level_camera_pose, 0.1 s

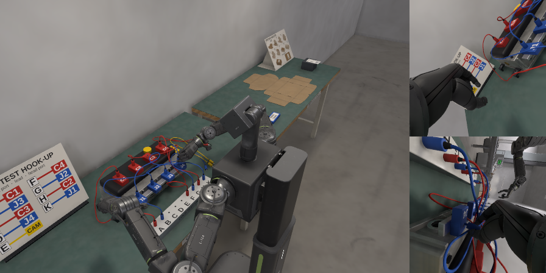R -124 1003 1213, -81 58 4, -12 -10 -99, 2, tips 13 29 104, 13 50 105, 5 38 53, -8 36 47, -18 35 43. L -346 903 770, -31 95 8, 58 25 -78, 15, tips 12 -20 104, 13 -58 105, 5 -36 62, -8 -34 56, -18 -33 50. Base. Camera 1137, 0 58 82, 100 -1 0
R469751553419558504488490401002t500500500i500500500m500500500r500500500l500500500 L413726443469595508558525422015t500500500i500500500m500500500r500500500l500500500 B500500500

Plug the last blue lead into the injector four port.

R469750554419558504488490401000t504520492i504479491l500499501
